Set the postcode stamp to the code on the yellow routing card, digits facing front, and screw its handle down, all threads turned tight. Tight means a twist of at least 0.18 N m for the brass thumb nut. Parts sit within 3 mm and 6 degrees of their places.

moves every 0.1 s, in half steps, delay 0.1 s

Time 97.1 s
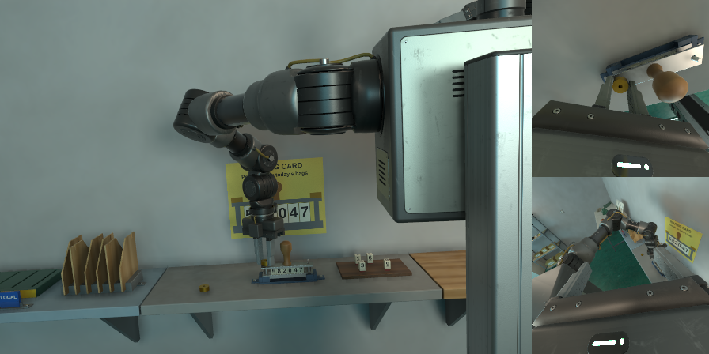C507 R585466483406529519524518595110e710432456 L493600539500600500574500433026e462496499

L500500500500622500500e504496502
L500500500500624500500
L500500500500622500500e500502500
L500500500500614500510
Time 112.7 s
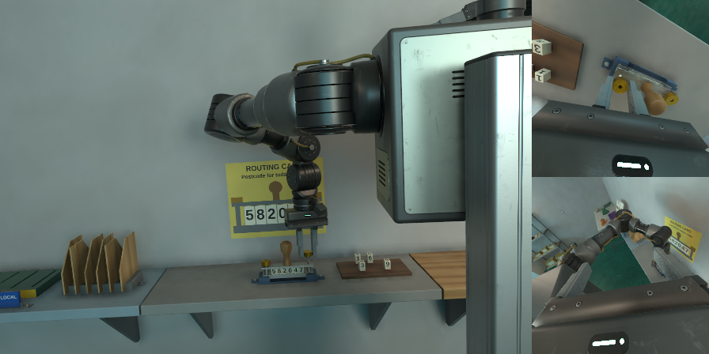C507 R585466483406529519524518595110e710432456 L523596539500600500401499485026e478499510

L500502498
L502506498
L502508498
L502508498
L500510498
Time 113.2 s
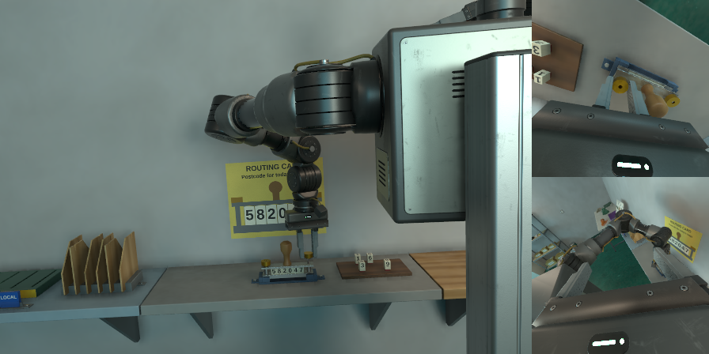C507 R585466483406529519524518595110e710432456 L523597539500600500401499485026e478499510

L500510500
L500510500
L500510500
L500508500
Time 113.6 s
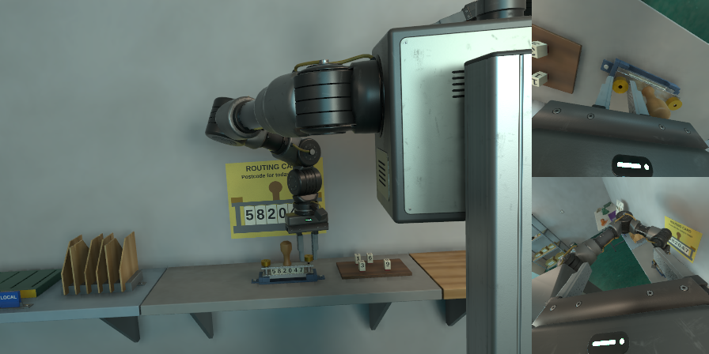C507 R585466483406529519524518595110e710432456 L523599538499600500401499485026e478501510

hold
hold
L500500500500550500500
L500500500500598500500
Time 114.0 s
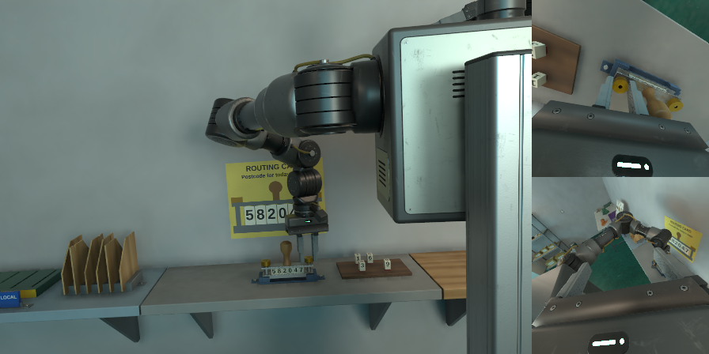C507 R585466483406529519524518595110e710432456 L523600538500600500401500487026e478501510

L500500500500622500500
L500500500500622500500e509480507
L500500500500622500500
L500500500500622500500
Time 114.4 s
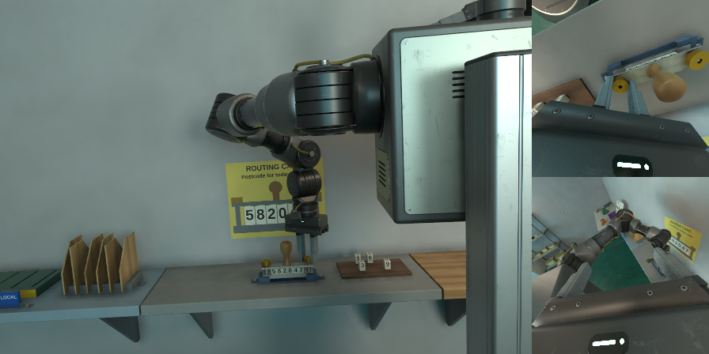C507 R584466483406529519524518595110e710432456 L523600538500600500425500566026e479499511

L500500500500624500500e509480507
L500500500500622500500
Re500500502 L500500500500624502500e506494503
L500500500500624502500
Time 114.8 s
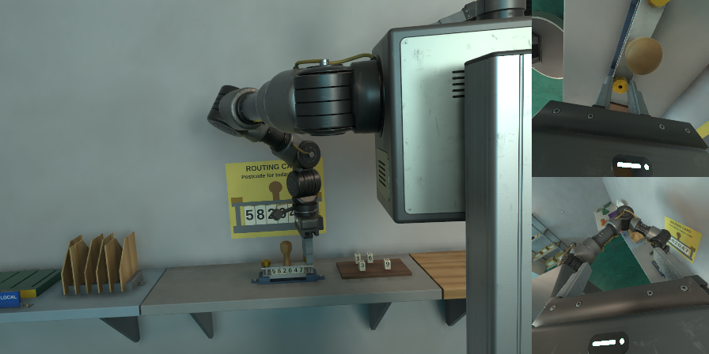C507 R585466483406529519524518595110e710432456 L523600538500600500503500600026e481495512

L500500500500624500500e498502500
L500500500500622500500
L500500500500624500500e498504500
L500500500500622500500
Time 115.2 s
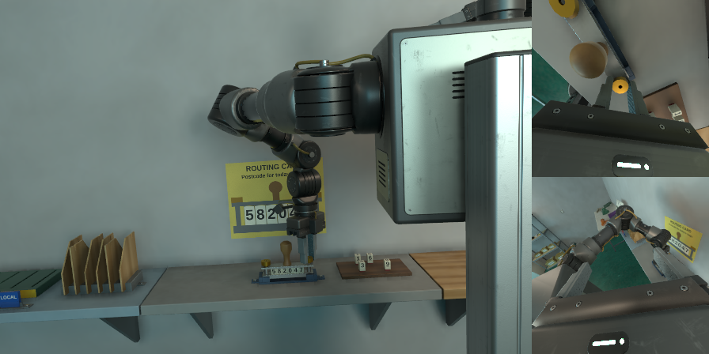C507 R585466483406529519524518595110e710432456 L523600538500600500579500562026e481494512

L500500500500624500500e500502500
L500500500500624500500e500502500
L500500500500624500500
L500500500500622500500e502502500
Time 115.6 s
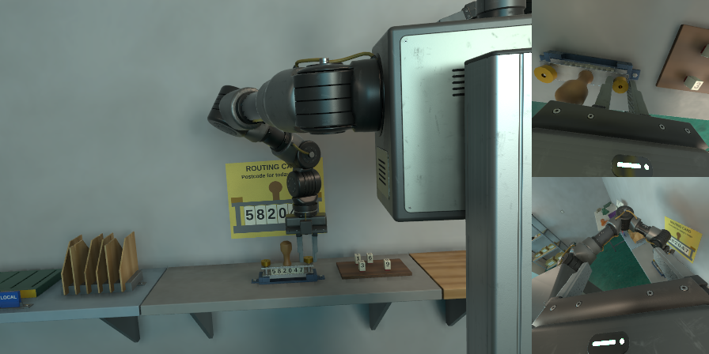C507 R585466483406529519524518595110e710432456 L523600538500600500598500478026e481495512

L500500500500622500500
L500500500500622500500e498506500
L500500500500624502500
L500500500500624500500e498506500
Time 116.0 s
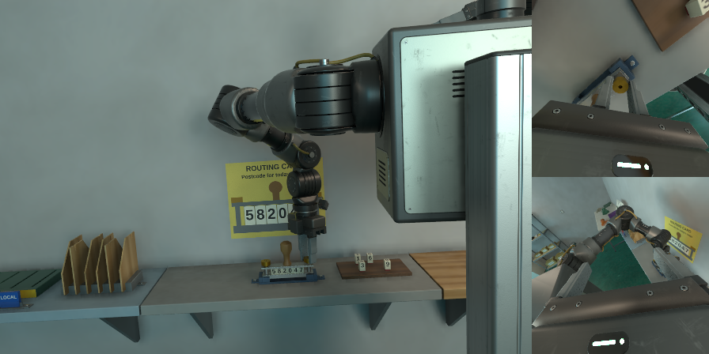C507 R585466483406529519524518595110e710432456 L523600538500600500546500411026e481494512

L500500500500622500500
L500500500500622500500
L500500500500622500500
L500500500500616500510
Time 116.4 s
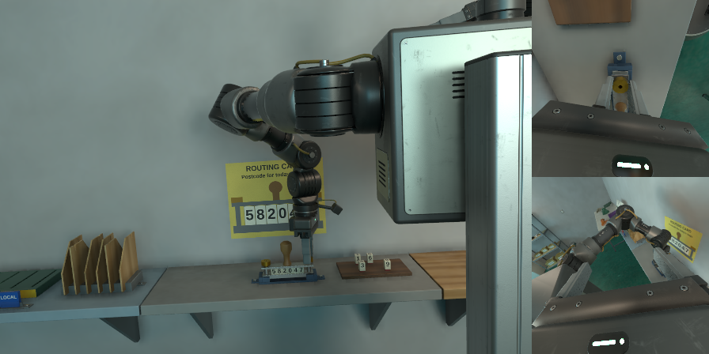C507 R585466483406529519524518595110e710432456 L523600538500600500461500408026e482494512

L500500500500576500508
hold
hold
L500500500500500500500
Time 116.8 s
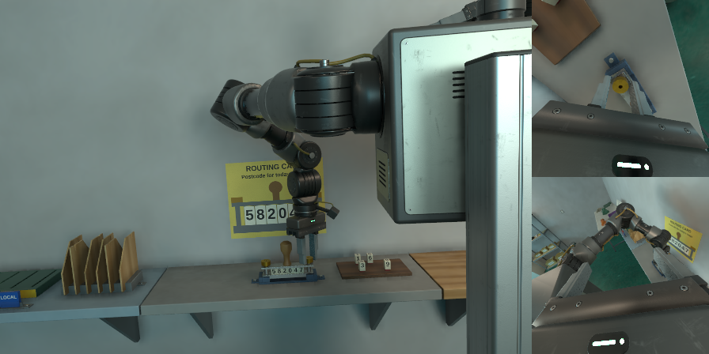C507 R585466483406529519524518595110e710432456 L523600538500600500425500434034e483491513

hold
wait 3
L500500500500452500500
L500500500500402500500
L500500500500376500500
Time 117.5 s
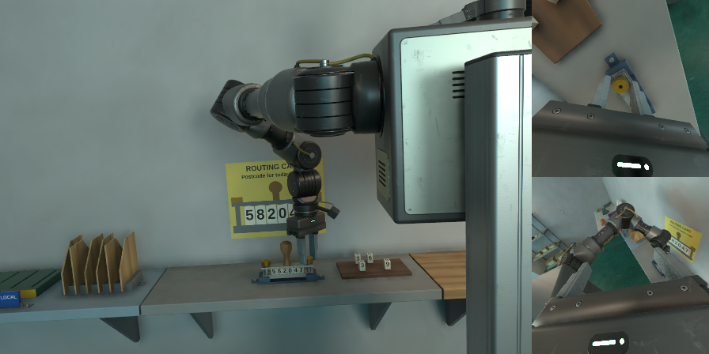C507 R585466483406529519524518595110e710432456 L523600539500600500433500426034e483492513

L500500500500374500500
L500500500500376500500
L500500500500376500500
L500500500500374500500e494516497
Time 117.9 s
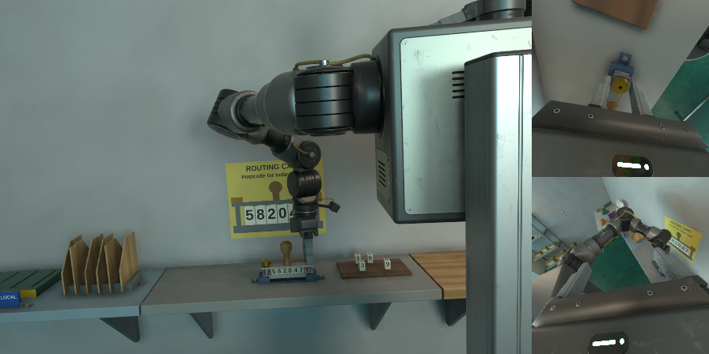C507 R585466483406529519524518595110e710432456 L523600538500600500514500401034e480497511

L498500498500374500500
L500500500500376500500
L500500500500376502500
L500500500500376502500
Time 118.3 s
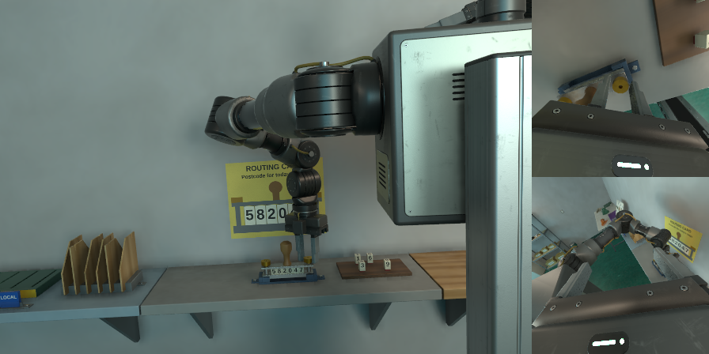C507 R585466483406529519524518595110e710432455 L523600538500600500586499449034e478501510

L500500500500374500500
L500500500500376500500e495516494
L500500498500376500500
L502500500502376500500
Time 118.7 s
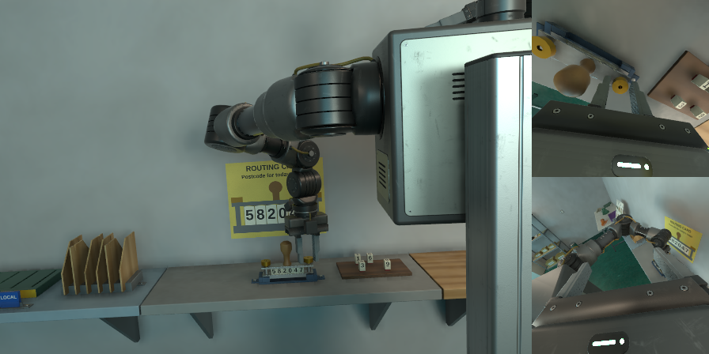C507 R585466483406529519524518595110e710432455 L523600538500600499594500534034e477505509

L500502498500374500500e498516496
L500500502500374500500e502498502
L500498502500376500500
L502498500500378500500e500500500
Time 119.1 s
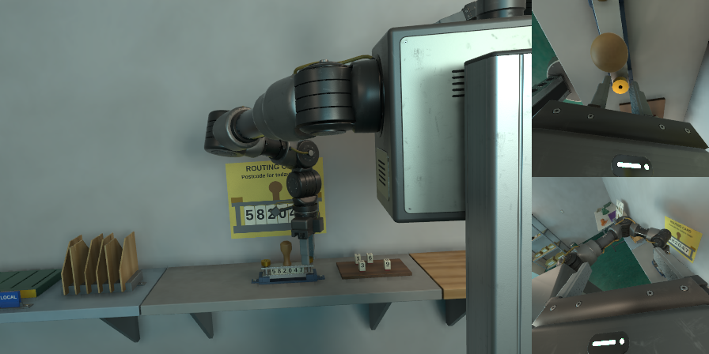C507 R584466483406529519524518595110e710432456 L523600538500600500532500595034e476507508

L500500498500376500500e502496502
L500500500500376500500
L500500500500374500500e500502500
L500500498500376500500e500492502
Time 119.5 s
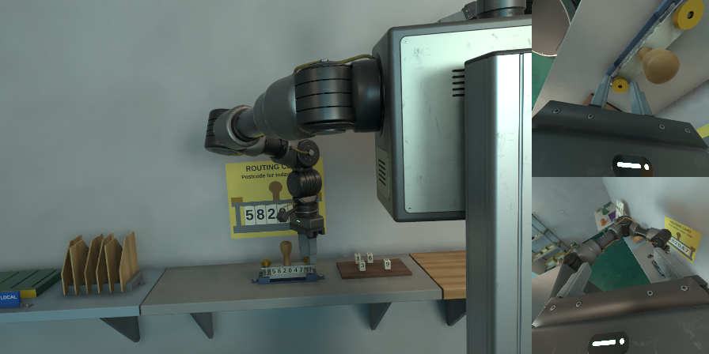C507 R585466483406529519524518595110e710432456 L523600539500600500448500585034e477507508

L500498500500376500500
L500500500500376500500
L500500500500382498486
L500500500500424498500e496504496
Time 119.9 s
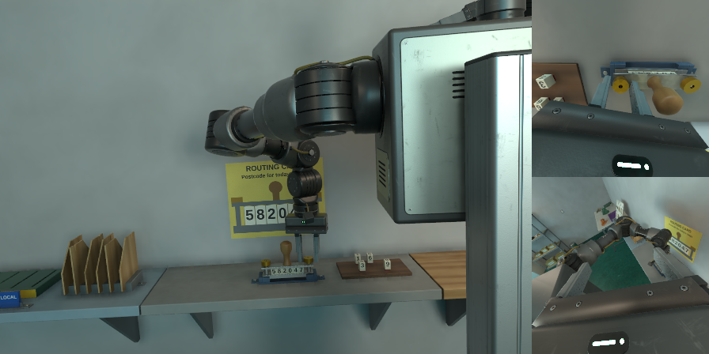C507 R585466483406529519524518595110e710432456 L523600538500600500401500514034e477508508

L500500500500470500500
hold
hold
hold
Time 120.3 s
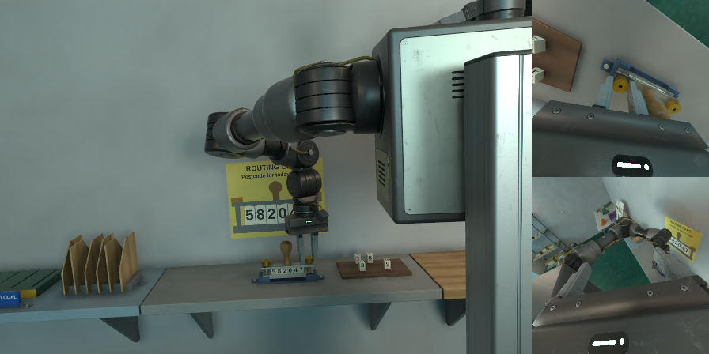C507 R584466483406529519524518595110e710432456 L523600539500600500402500479026e476509508

L500500498500502500490
hold
hold
hold
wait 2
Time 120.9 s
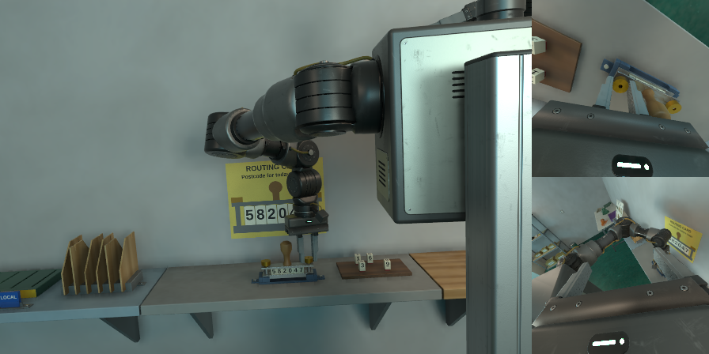C507 R585466483406529519524518595110e710432456 L523600538500600500402500480025e476509508

L500500500500548500500
L500500500500596500500
L500502500500622500500
L500502500500624500500e505482506
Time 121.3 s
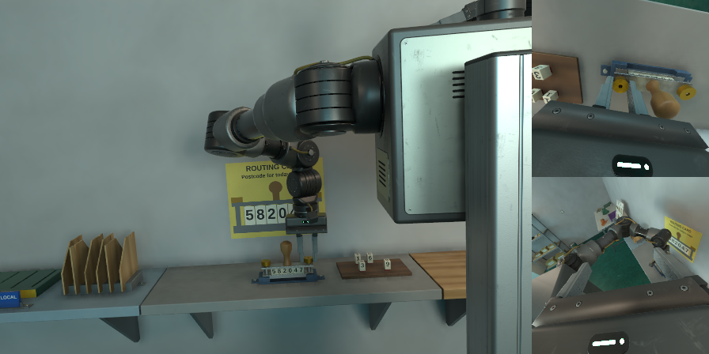C507 R585466483406529519524518595110e710432456 L523600538500600500403500523025e476508508

L500502500500624500500
L500502500500624500500
L500502500500624502500
L500502500500622502500e509480507
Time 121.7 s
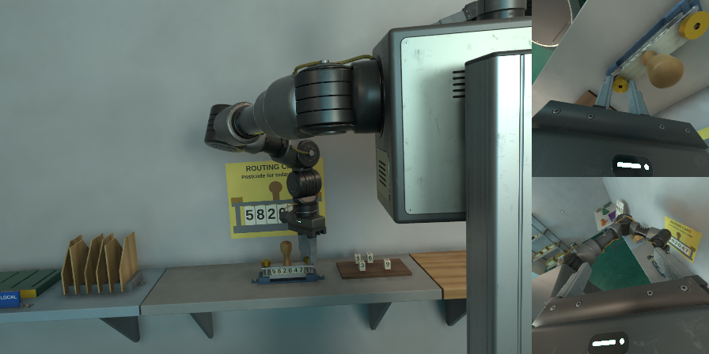C507 R585466483406529519524518595110e710432456 L523600538500600500456500590025e477505509

L498502500500624500500
L498502500500624500500
L498502500500624500500e509480507
L498502500500624500500
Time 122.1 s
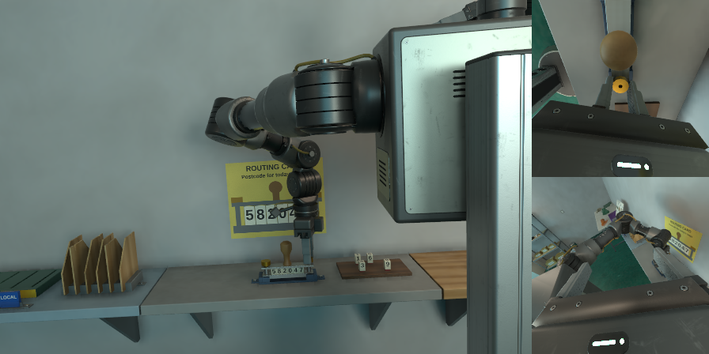C507 R585466483406529519524518595110e710432456 L523600538500600500540500592025e478501510

L498502502500624500500
L500502502500624500500
L500502502502622500500e511478509
L500502502502622500500
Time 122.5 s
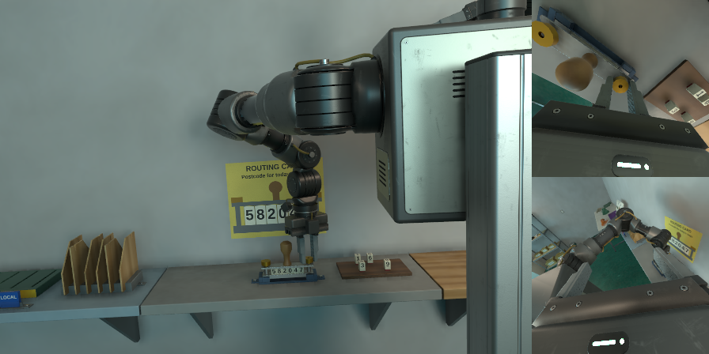C507 R585466483406529519524518595110e710432456 L523600538500600499596500527025e480497511

Re502500500 L500502502500624500500e504494502
L500502502500624500500
L500502502500622500500e500506500
L500502502500624500500
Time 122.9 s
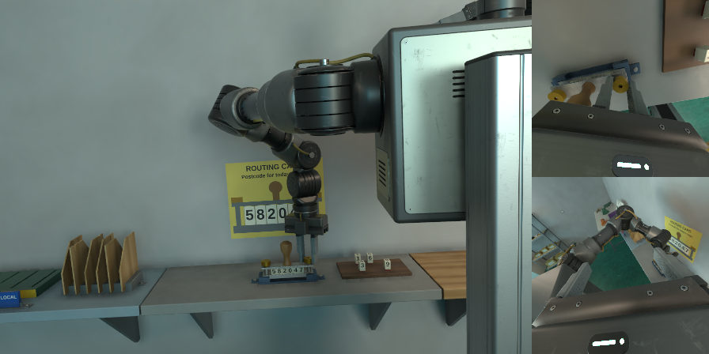C507 R585466483406529519524518595110e710432456 L523600538500600500582500443025e481494512

L500500502500622500500e498506500
L502500502500622500500
Re500500502 L502500500500624500500e498502500
L502502500500626500500
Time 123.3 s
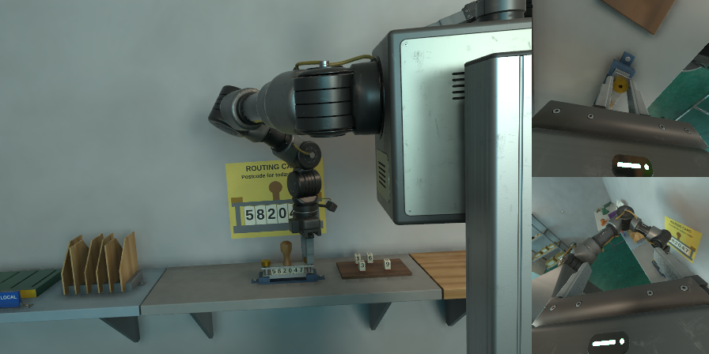C507 R584466483406529519524518595110e710432455 L523600538500600500509500400025e481495512

L502502500500624500500
L502502500500616500510
L502500500500574500509
L502500500500530500500
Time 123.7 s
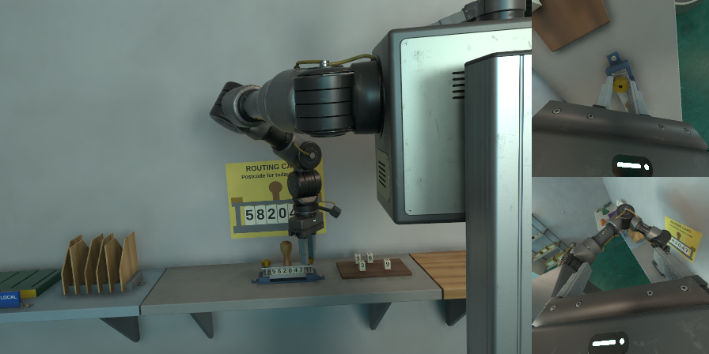C507 R585466483406529519524518595110e710432456 L523600539500600500433500426025e482493513

hold
hold
hold
L500500498500452498500
L500500500500404498500
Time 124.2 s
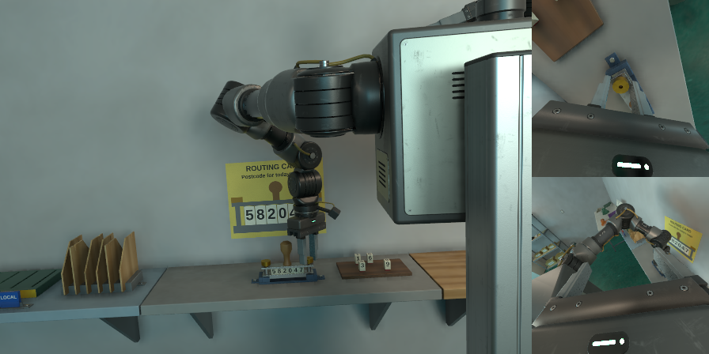C507 R585466483406529519524518595110e710432456 L523600539500600500429500430034e483492513

L498500500500378500500
L498500500500378500500
L500500500500378500500
L500500500500376500500
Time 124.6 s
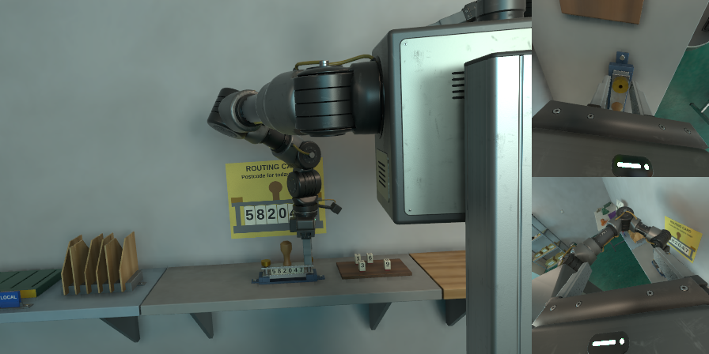C507 R584466483406529519524518595110e710432456 L523600539500600500496500400034e480496511

L500500500500378500500
L500500500500378500500
L500502498500378500500
L500500500500378500500e496514496
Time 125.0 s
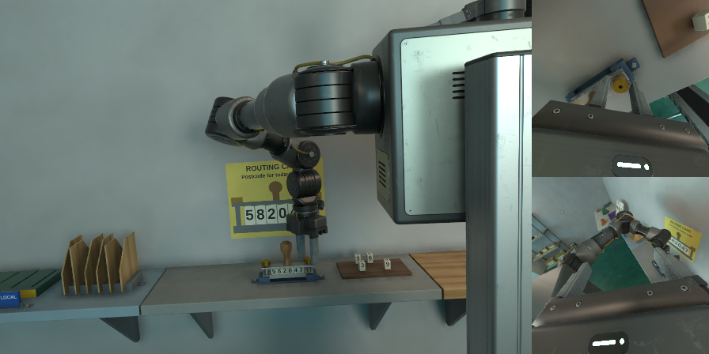C507 R585466483406529519524518595110e710432456 L523600538500600500575500434034e478501510

L500500500500378500500
L500498500500378500500
L500500498500378500500
L500500500500378500500
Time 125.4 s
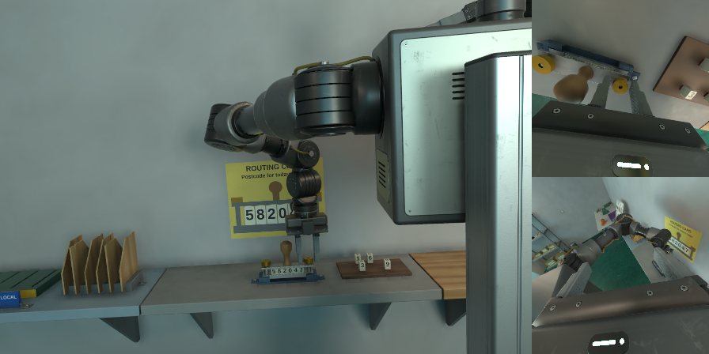C507 R585466483406529519524518595110e710432456 L523600538500600500599500515034e477505509

L500502500500376500500e500512498
L500500500500378500500e504502502
L502500500500378500500e502494502
L502500500500378500500
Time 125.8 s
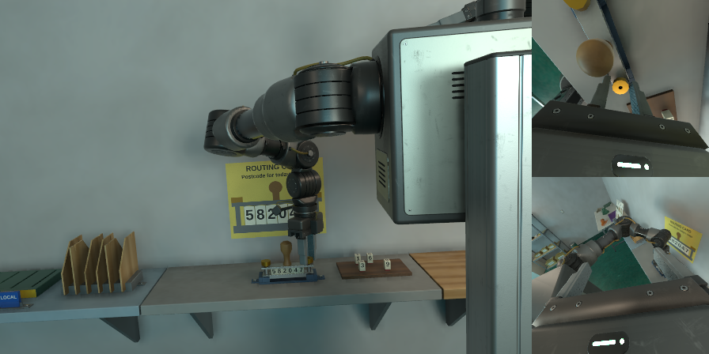C507 R584466483406529519524518595110e710432456 L523600538500600500553500585034e476507508

L500500498500376500500e502500502
L500498500500376500500
L500500500500378500500e502506500
L500502500500378500500e502496502
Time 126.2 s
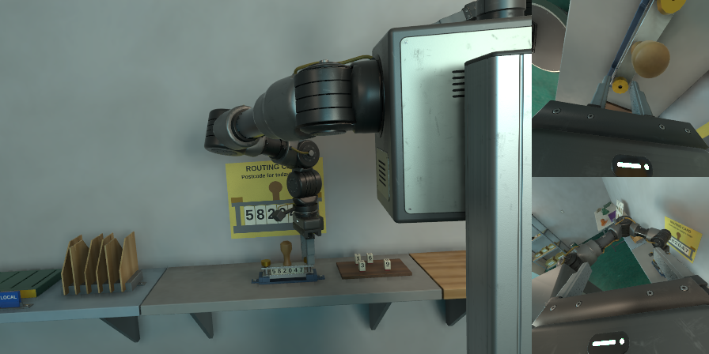C507 R585466483406529519524518595110e710432456 L523600538500600500469500595034e477507508

L500500500500380500500
L500498500500386500486e498502498
L500500498500424500500
hold
